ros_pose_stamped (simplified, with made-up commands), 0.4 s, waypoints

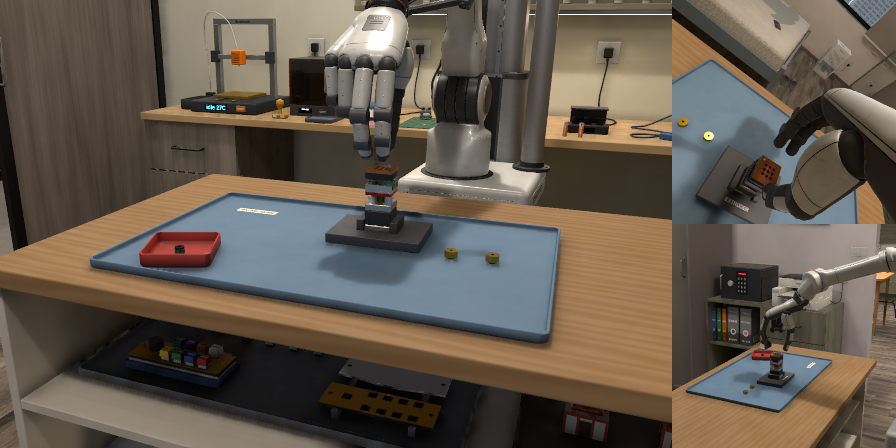R 665 31 153, 3 0 -100, 100 9 3, 53, tips 21 29 177, 34 103 178, 9 103 178, -14 57 94, -31 55 85. Base. Camera 1500 342 312, -87 -40 -30, -42 91 1
pose: {position: {x: 0.6646, y: 0.0311, z: 0.1529}, orientation: {x: 0.676, y: 0.737, z: 0.009, w: 0.009}}
gripper: {position: 0.0529}
thumb: {thumb_x: 0.0210, thumb_y: 0.0291, thumb_z: 0.1766}
index: {index_x: 0.0339, index_y: 0.1031, index_z: 0.1781}
middle: {middle_x: 0.0090, middle_y: 0.1034, middle_z: 0.1776}
ring: {ring_x: -0.0141, ring_y: 0.0574, ring_z: 0.0937}
little: {little_x: -0.0306, little_y: 0.0552, little_z: 0.0847}
base: {forward: 0.0000, left: 0.0000, turn_left: 0.000}

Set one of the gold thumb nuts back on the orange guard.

pose: {position: {x: 0.6643, y: 0.0313, z: 0.1557}, orientation: {x: 0.675, y: 0.737, z: 0.009, w: 0.008}}
gripper: {position: 0.0555}
thumb: {thumb_x: 0.0210, thumb_y: 0.0260, thumb_z: 0.1776}
index: {index_x: 0.0329, index_y: 0.1081, index_z: 0.1791}
middle: {middle_x: 0.0090, middle_y: 0.1005, middle_z: 0.1766}
ring: {ring_x: -0.0142, ring_y: 0.0576, ring_z: 0.0936}
little: {little_x: -0.0303, little_y: 0.0551, little_z: 0.0848}
base: {forward: 0.0000, left: -0.0001, turn_left: 0.000}
